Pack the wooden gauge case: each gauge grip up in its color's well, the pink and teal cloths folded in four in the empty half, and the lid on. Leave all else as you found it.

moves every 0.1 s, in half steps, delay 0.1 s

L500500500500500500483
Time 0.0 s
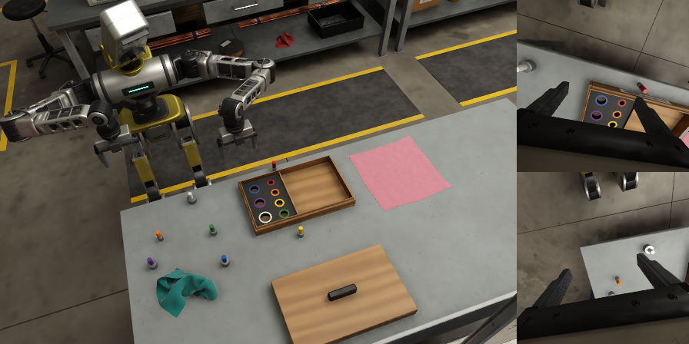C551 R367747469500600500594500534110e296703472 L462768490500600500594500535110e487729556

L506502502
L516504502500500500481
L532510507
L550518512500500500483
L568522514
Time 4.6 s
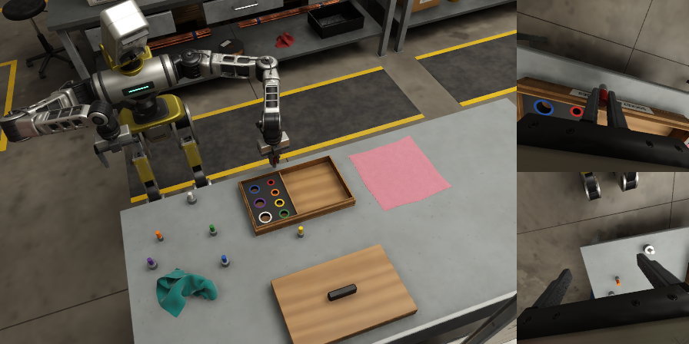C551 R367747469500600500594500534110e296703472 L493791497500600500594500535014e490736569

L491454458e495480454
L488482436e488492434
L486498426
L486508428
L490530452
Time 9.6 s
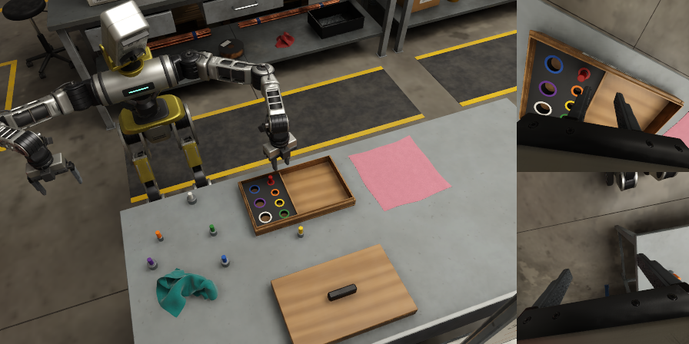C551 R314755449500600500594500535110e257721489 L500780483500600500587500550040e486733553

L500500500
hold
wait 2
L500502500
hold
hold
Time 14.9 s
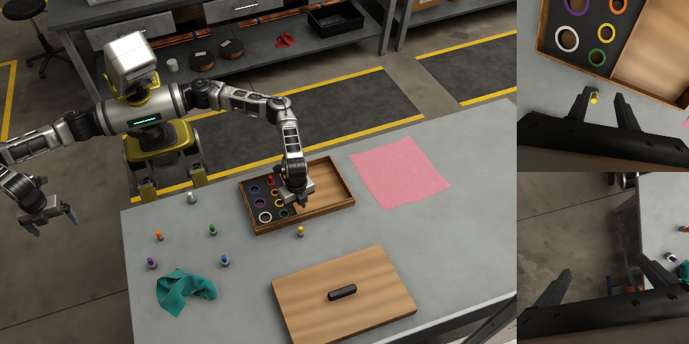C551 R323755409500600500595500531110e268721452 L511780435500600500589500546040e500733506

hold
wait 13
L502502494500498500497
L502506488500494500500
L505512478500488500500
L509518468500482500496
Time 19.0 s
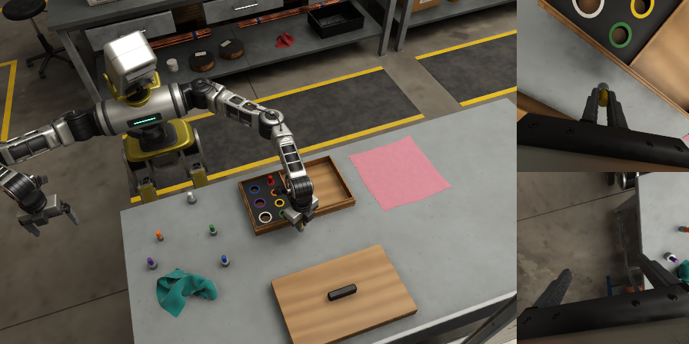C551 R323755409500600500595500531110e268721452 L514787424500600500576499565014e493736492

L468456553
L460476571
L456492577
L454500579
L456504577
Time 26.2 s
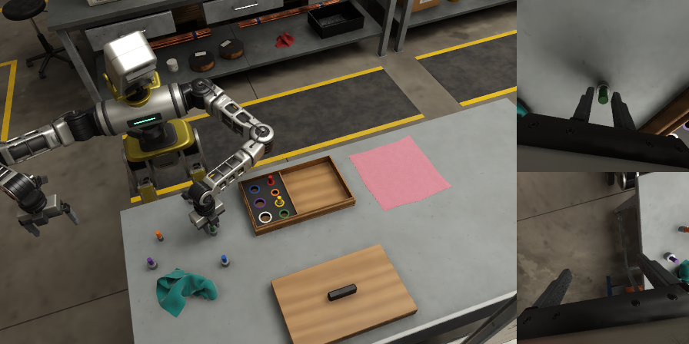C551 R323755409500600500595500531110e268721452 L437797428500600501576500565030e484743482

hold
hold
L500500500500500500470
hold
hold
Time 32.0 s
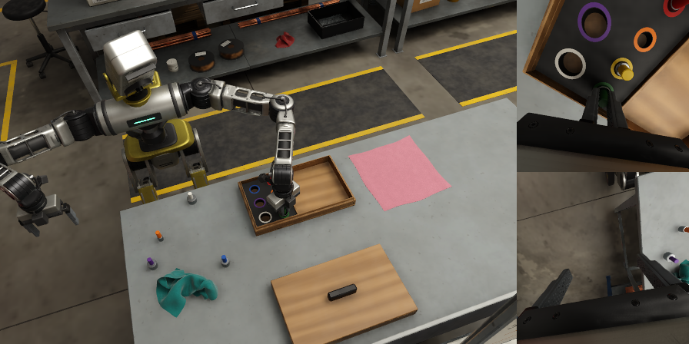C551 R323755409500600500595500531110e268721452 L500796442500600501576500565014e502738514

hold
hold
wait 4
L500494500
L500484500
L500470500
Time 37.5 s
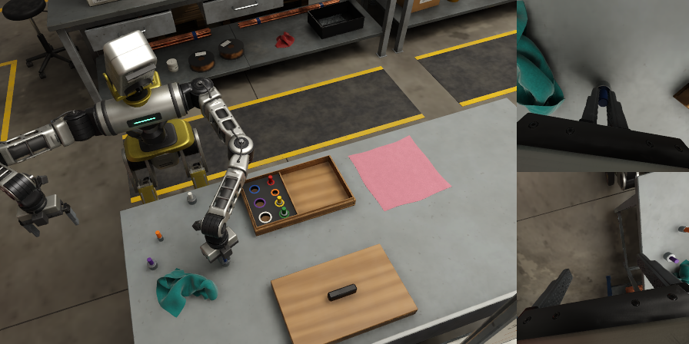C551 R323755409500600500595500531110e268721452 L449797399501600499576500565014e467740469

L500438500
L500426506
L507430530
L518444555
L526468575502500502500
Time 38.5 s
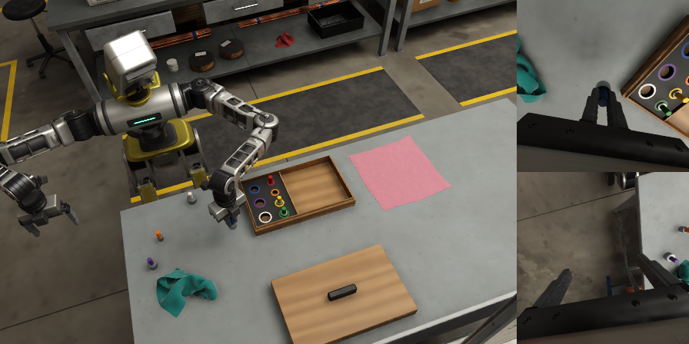C551 R323755409500600500595500531110e268721452 L458776424500600499576500564014e490733488

L529502591e545494581
L529502593e539492585
L531500593e533500589
L531500591
L529502591
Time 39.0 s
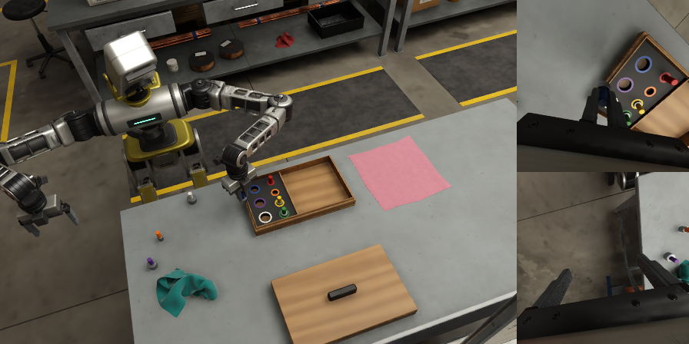C551 R323755409500600500595500530110e268721452 L466776449500600499576500565014e502733511

L527506589
L524526571
L516546549
L509552526
L504546508
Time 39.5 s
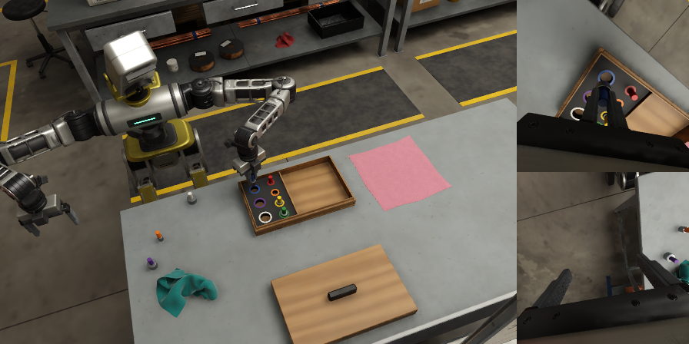C551 R323755409500600500595500531110e268721452 L473782470500600500576500565014e505734534

L500534500
L500520498
L500508500
hold
hold
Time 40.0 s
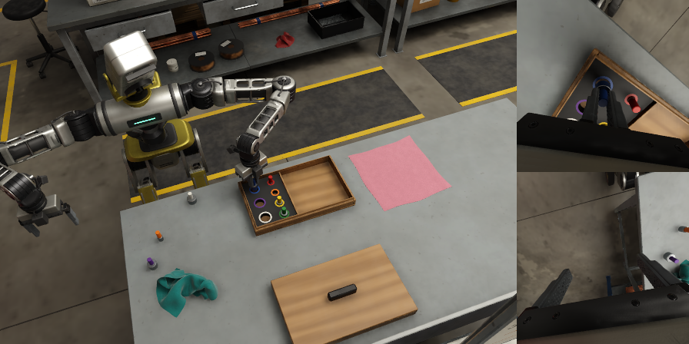C551 R323755409500600500595500531110e268721452 L474790471500600500577500564014e505735536

hold
L500500500
L500502500
L500506500
L500508500
L500510500
L500510498
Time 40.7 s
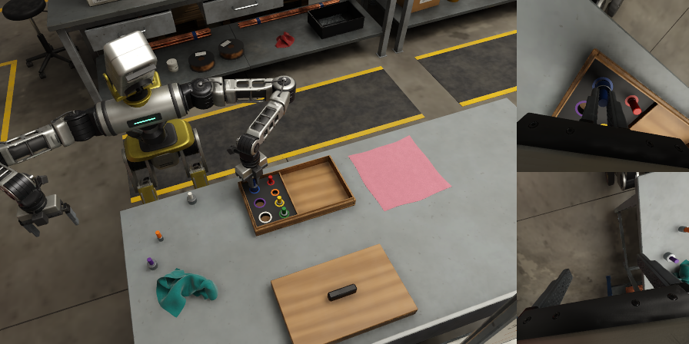C551 R323755409500600500595500531110e268721452 L474791471500600500576500564014e505736536

L500510498
L500510500
L500510500
L500510500
L500510500
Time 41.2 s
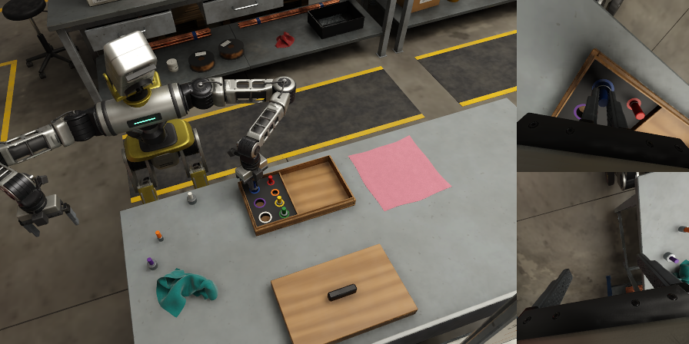C551 R323755409500600500595500531110e268721452 L474794471500600500576500564014e505736536

L500508500
L500506500
hold
hold
L500502500500500500514
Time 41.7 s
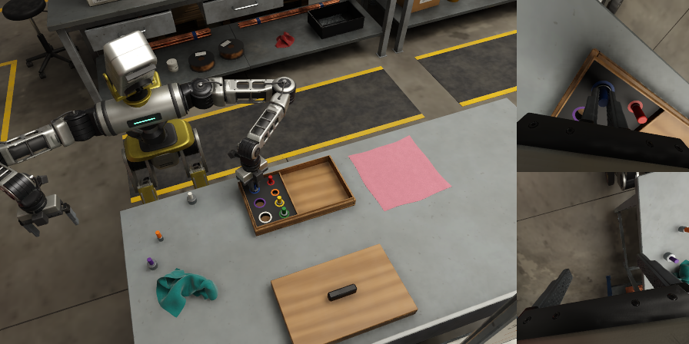C551 R323755409500600500595500531110e268721452 L474796471500600500576500564014e505737535

hold
hold
hold
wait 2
L498496500
L498490500
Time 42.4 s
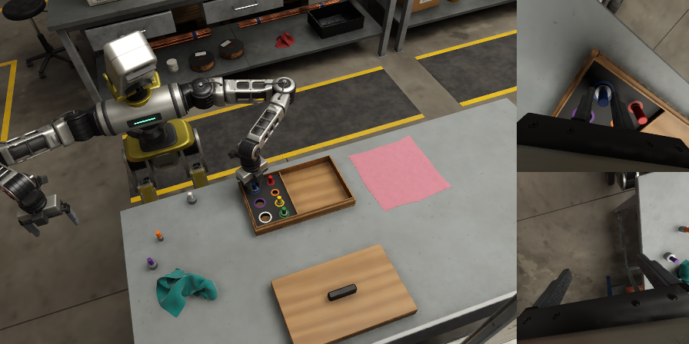C551 R323755409500600500595500531110e268721452 L474796471500600500576500564028e505737535

L500478500
L502464500
L496448498
L486436494
L469444481
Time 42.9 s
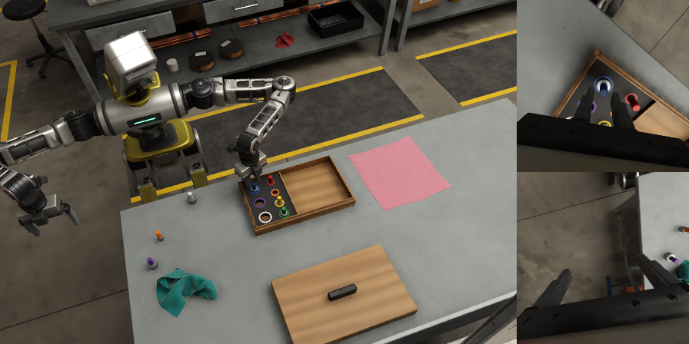C551 R323755409500600500595500531110e268721452 L473787470500600499576500565028e505735535

L443468468e496494430
L425488458e491494410
L417496455e485500405
L417500455
L419500453
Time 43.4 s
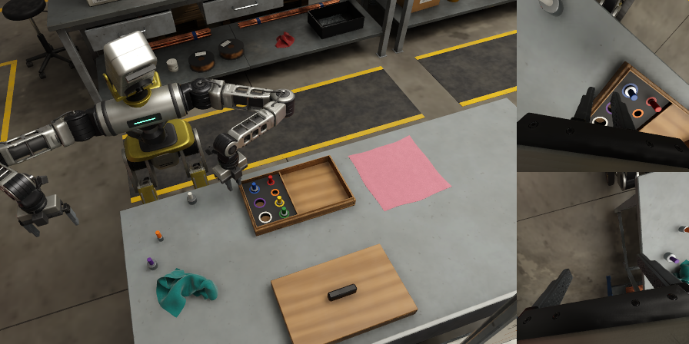C551 R323755409500600500595500530110e268721452 L455780460500600500576500564028e503734516

L419502453500500500503
L417500453
L417500455
L419500455
L419500455498500500504
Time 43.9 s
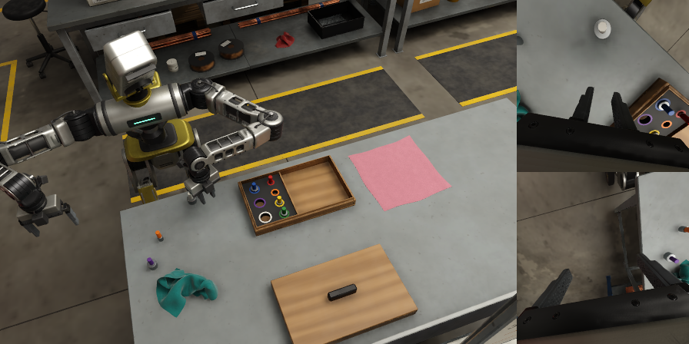C551 R323755409500600500595500531110e268721452 L432780448501600500576499565031e492735491

L419500453
L419500453
L419500453
L417500455500500502504
L417500455
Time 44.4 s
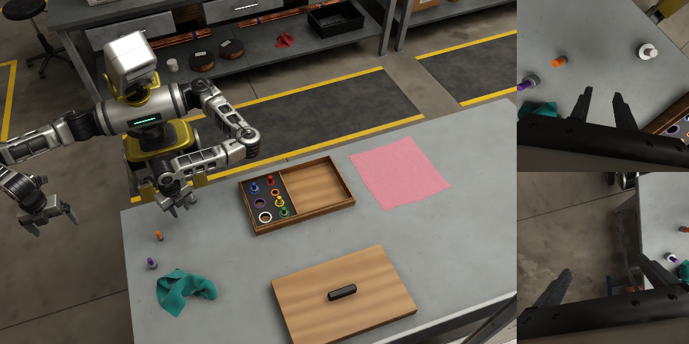C551 R323755409500600500595500531110e268721452 L409780435501600500576499565039e473735472

L423504458
L429510460
L445520468
L465532481
L484534490
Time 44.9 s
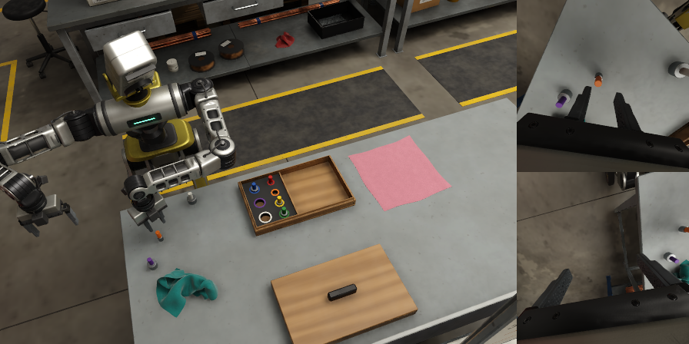C551 R323755409500600500595500531110e268721452 L391784425500600500576500565039e453735462

L494524496
L498514500
hold
hold
hold
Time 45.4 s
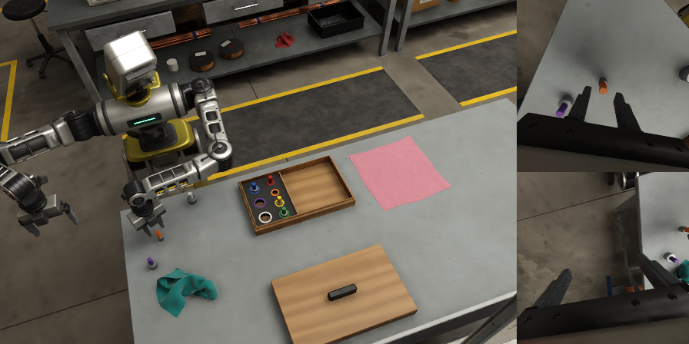C551 R323755409500600500595500531110e268721452 L389788424500600500576500565039e451738462

L502504500500500500497
L502512500500500500494
L500522500
L500530500500500500497
L500534500
L502534500
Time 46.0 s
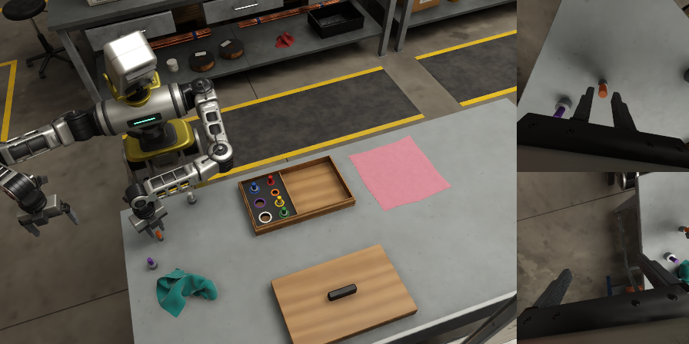C551 R323755409500600500595500531110e268721452 L390793424500600500576500565030e451740462

L502524500
L500514498
hold
L500502500
L500500502500500500470
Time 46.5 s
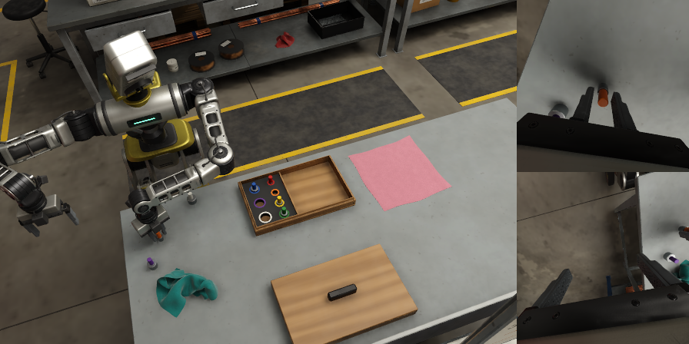C551 R323755409500600500595500531110e268721452 L390798424500600500576500565030e451743462

hold
hold
hold
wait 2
L500494500
L500484500
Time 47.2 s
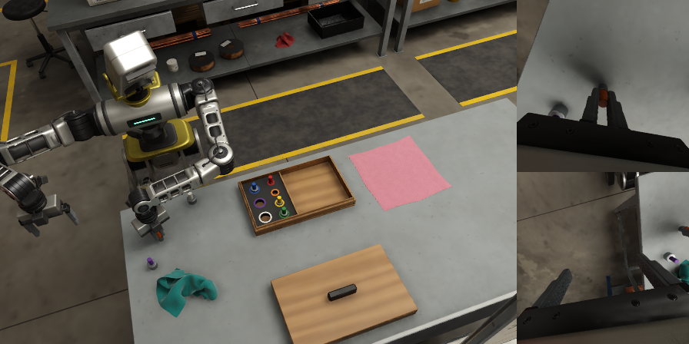C551 R323755409500600500595500531110e268721452 L390798424500600500576500565014e451743462

L500468500
L500454500
L500436500
L506426502
L530432513
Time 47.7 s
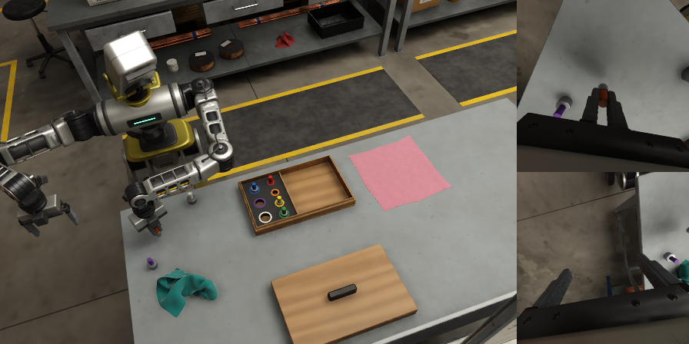C551 R323755409500600500595500531110e268721452 L390788424500600500576500565014e451738462

L557446524
L577470530
L587490535
L591500537
L591500537
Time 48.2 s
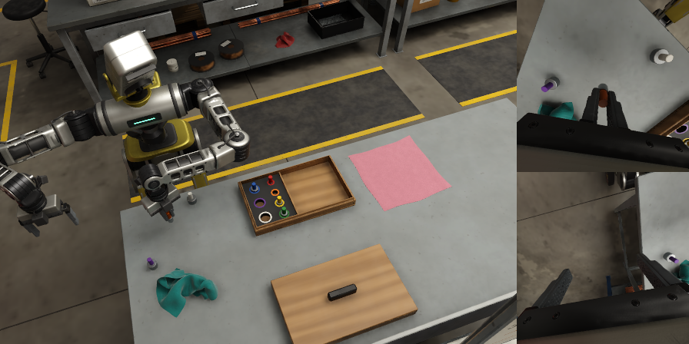C551 R323755409500600500595500531110e268721452 L406776431500600499576501565014e467732468

L589500539
L589500539
L589500537
L589500537
L591500537
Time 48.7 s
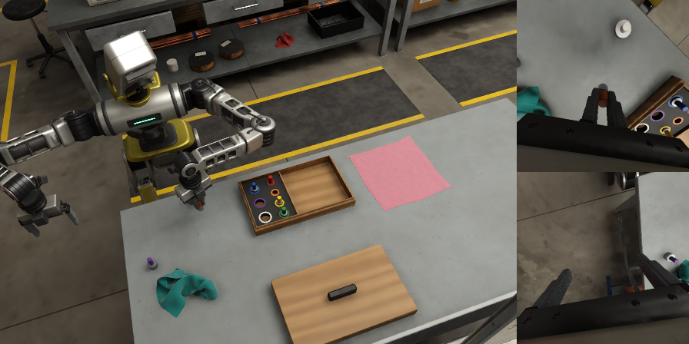C551 R323755409500600500595500531110e268721452 L431776441500600499576500565014e487734485

L591500535
L589500535
L589500537
L589498537
L589498537
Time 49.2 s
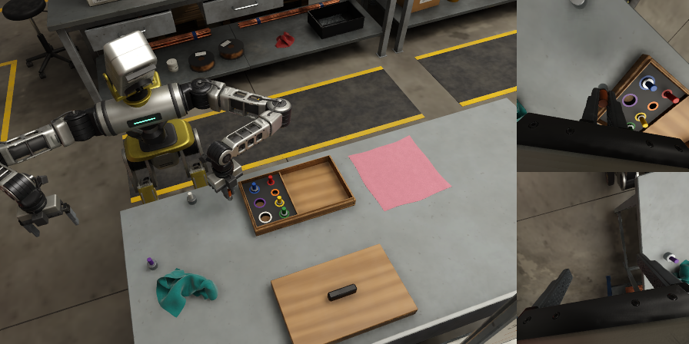C551 R323755409500600500595500531110e268721452 L456777451500600500576500565014e500734507

L589500537
L591500537
L591500537
L587504535
L571524528
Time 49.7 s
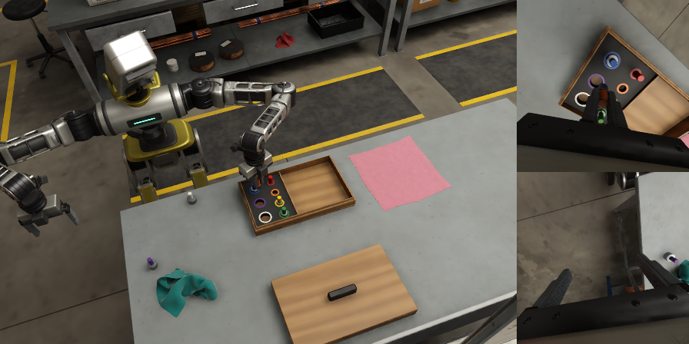C551 R323755409500600500595500531110e268721452 L481776461500600500576500565014e505734528

L551544522
L526552511
L508548502
L500534500
L500520500
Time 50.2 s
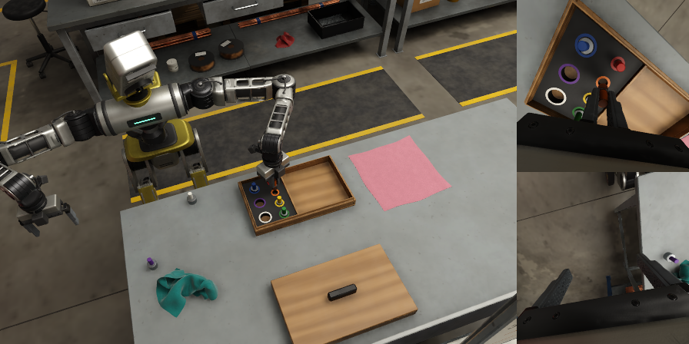C551 R323755409500600500595500530110e268721452 L493787466500600500576500565014e505735537

L500508500
hold
hold
L498500500
L498502500
L500504500
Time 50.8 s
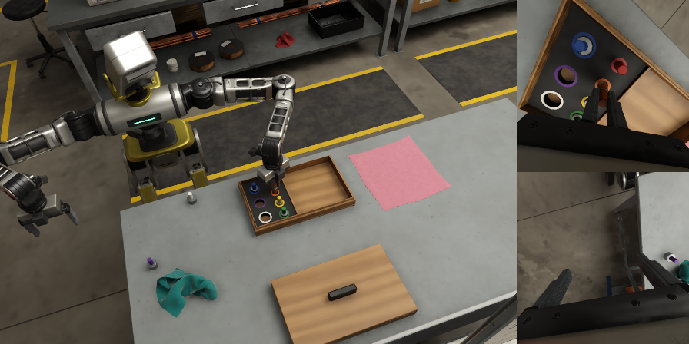C551 R323755409500600500595500531110e268721452 L493790466500600500576500565014e505735537

L500506500
L500510500
L500512500
L500510500
L500510500
